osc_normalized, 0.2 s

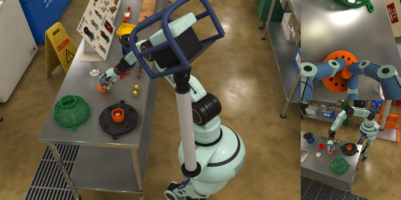R 698 -26 878, 56 44 -70, 81 -46 36, 10, tips 0 -18 145, 4 2 140, -13 11 145. Base. Camera -429 855 2169, 45 -53 -72, -80 -60 -5

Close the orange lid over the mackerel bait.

[-0.176, 0.094, 0.179, 0.000, -0.003, 0.057, 1.00, 0.000, 0.010, 0.001, -0.012, -0.006, -0.001, 0.010, -0.014, -0.005, 0.000, 0.000, 0.000]
